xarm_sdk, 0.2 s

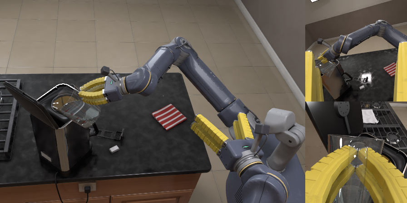R 723 -230 1421, 91 -4 -40, -5 -100 0, 0. L 320 51 1651, 29 -95 -7, -94 -27 -18, 110. Camera 589 623 2285, -11 -69 -71, -99 2 12
right.set_servo_cartesian([723.0, -229.7, 1420.7, -179.6, -66.3, -3.0])
right.set_gripper_position(0)
left.set_servo_cartesian([320.1, 51.4, 1651.1, -111.1, -78.9, -142.4])
left.set_gripper_position(849)

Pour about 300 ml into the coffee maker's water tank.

right.set_servo_cartesian([722.5, -229.6, 1422.0, -179.6, -66.4, -3.0])
left.set_servo_cartesian([319.9, 51.5, 1651.1, -111.1, -78.9, -142.4])
left.set_gripper_position(850)
